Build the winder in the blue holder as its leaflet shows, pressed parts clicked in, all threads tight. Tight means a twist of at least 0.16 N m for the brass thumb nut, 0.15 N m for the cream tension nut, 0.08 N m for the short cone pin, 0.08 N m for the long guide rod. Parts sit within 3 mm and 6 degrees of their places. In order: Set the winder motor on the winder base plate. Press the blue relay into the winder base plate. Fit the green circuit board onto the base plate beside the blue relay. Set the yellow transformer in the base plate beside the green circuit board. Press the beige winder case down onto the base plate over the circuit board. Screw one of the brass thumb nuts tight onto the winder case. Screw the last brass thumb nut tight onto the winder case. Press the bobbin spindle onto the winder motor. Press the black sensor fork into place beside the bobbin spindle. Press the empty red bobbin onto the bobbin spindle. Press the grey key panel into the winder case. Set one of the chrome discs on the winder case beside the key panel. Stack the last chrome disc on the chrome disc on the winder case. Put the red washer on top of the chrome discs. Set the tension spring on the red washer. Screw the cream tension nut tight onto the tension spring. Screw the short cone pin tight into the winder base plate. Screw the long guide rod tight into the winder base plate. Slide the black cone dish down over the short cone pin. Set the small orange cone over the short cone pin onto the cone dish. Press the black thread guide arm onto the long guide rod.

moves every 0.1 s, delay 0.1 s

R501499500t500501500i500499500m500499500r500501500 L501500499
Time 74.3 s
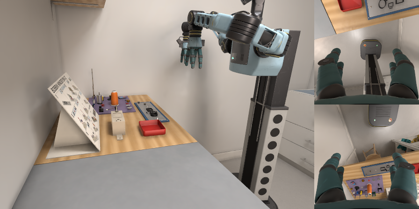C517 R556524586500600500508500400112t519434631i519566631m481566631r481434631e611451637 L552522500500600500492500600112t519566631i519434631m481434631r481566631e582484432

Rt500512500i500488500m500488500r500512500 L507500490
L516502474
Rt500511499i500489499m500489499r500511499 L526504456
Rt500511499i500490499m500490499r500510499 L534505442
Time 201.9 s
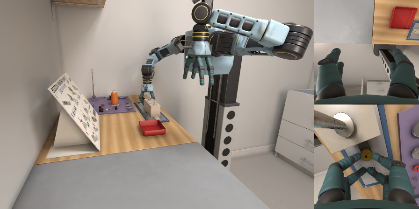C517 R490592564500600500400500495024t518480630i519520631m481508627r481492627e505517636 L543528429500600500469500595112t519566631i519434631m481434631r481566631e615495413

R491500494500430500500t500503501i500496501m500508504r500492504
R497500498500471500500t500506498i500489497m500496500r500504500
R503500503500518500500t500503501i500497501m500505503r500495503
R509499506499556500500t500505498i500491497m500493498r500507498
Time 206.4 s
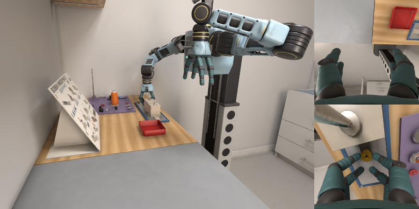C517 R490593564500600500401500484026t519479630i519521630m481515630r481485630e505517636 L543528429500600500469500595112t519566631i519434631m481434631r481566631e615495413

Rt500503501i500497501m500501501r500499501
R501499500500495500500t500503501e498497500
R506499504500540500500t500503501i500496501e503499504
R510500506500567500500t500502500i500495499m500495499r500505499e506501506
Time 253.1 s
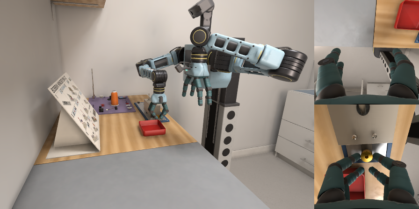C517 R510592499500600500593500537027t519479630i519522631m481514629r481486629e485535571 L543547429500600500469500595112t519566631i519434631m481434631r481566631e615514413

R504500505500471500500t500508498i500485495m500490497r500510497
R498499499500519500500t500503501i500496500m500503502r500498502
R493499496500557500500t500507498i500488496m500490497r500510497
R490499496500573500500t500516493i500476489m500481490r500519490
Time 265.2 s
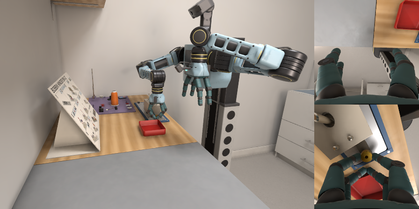C517 R507593499500600500598500481021t518482630i519518630m481507627r481492627e486538572 L543547429500600500469500595112t519566631i519434631m481434631r481566631e615514413

R512499503500428500500t500496500i500503500m500506501r500494501
R511500506500423500500
R510500507500430500500t500503501m500506503r500494503
R504500504500471500500t500509498i500486496m500491498r500509498
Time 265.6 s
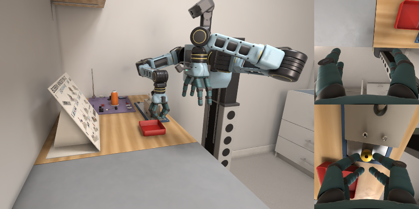C517 R511593499500600500583500556027t518478630i519521631m481513628r481486629e485534571 L543547429500600500469500595112t519566631i519434631m481434631r481566631e615514413

R498499499500518500500t500503500i500496500m500504502r500496502
R493499496500556500500t500507497i500488496m500490496r500510496
R491499496500568500500t500516493i500476489m500480490r500520490
R493500498499553500500t500517493i500474487m500477488r500523488
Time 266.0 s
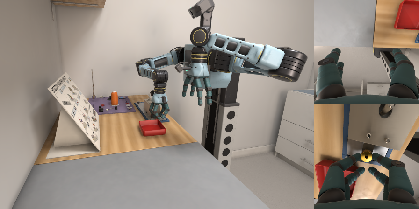C517 R510592499500600500590500543020t518482630i519518630m481510628r481490628e485534571 L543547429500600500469500595112t519566631i519434631m481434631r481566631e615514413

Rt500514495i500478491m500487494r500513494
Rt500510497i500483494m500493497r500508497
R500499501500503500500t500508498i500487496m500496499r500504499
Rt500506499i500490497m500499500r500501500
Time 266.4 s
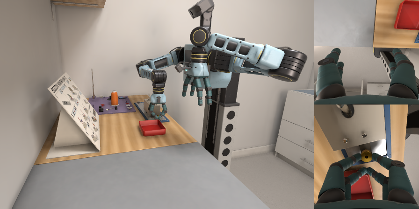C517 R508593498500600500600500508019t518483630i519517630m481506627r481494627e485536572 L543547429500600500469500595112t519566631i519434631m481434631r481566631e615514413

Rt500504499i500493498m500501501r500499501
Rt500503499i500495498m500503501r500497501
Rt500502500i500496499m500504502r500496502
R499500501500513500500t500501500i500498499m500505501r500495501
R495500501500536500500m500505501r500495501
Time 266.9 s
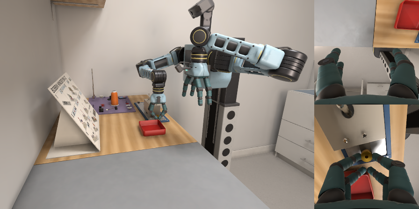C517 R508592498500600500600500507021t518482631i519519631m481509629r481491629e485536572 L543547429500600500469500595112t519566631i519434631m481434631r481566631e615514413

R496500501500532500500t500501500i500499500m500501500r500499500
R501500501500498500500t500501500i500499500m500497499r500503499
R507500501500458500500t500498499i500502500m500499499r500501499
R511500503500433500500t500496500i500504500m500502500r500498500
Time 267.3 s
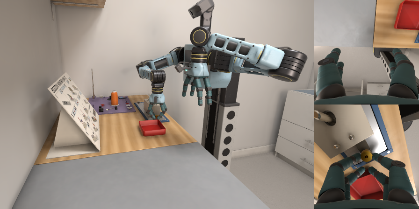C517 R507592498500600500599500488022t518481631i519519631m481511629r481489629e486537572 L543547429500600500469500595112t519566631i519434631m481434631r481566631e615514413

R512500505500425500500r500497500
R511499507500423500500t500499500
Rt500502500i500497500m500502501r500498501
R501499501499495500500t500510498i500485496m500491497r500509497
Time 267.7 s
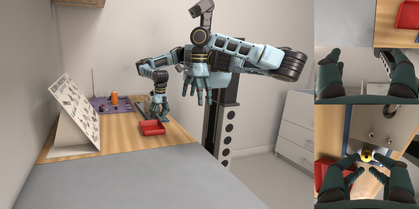C517 R511593499500600500576500565029t518478631i519523631m481513629r481487629e485534571 L543547429500600500469500595112t519566631i519434631m481434631r481566631e615514413

R496500498499540500500t500504501i500496501m500505502r500495502
R491500496499567500500t500505498i500491497m500493498r500507498e503508499
R489500497500576500500t501500501i500499501m500508503r500492503
R488500499500578500500t501501500
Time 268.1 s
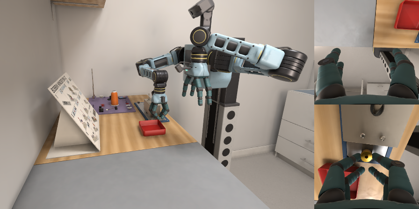C517 R510593499500600500594500533020t518482631i519518631m481511629r481489629e485534571 L543547429500600500469500595112t519566631i519434631m481434631r481566631e615514413

R493499501500552500500t501495501i500505501m500512502r500488502
R500500501500505500500t500495500
R507500501500460500500i500504500
R511500502500433500500t500499500i500501500
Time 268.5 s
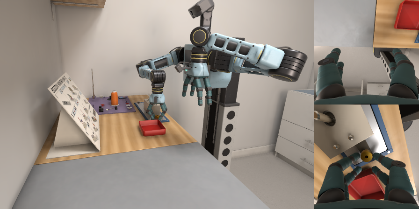C517 R507593498500600500599500487029t519477632i519522632m481521631r481479631e485537572 L543547429500600500469500595112t519566631i519434631m481434631r481566631e615514413

R512499505500424500500
R511499508500422500500t500501500
R507499506500448500500t500504499i500493498m500494499r500506499
R501499502500495500500t500515495i500477491m500478492r500522492
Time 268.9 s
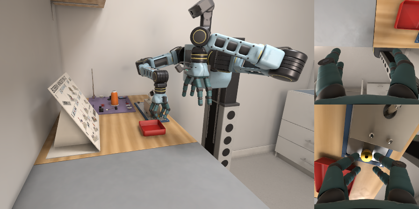C517 R511593499500600500576500565030t519477632i519523632m481523631r481478631e484533571 L543547429500600500469500595112t519566631i519434631m481434631r481566631e615514413

R495499497500540500500t500506498i500491497m500492498r500508498
R491499495499567500500t500513496i500480492m500483493r500517493
R489499496499576500500t500516493i500475488m500485492r500515492
R489500499499578500500t500513495i500477490m500489494r500511494
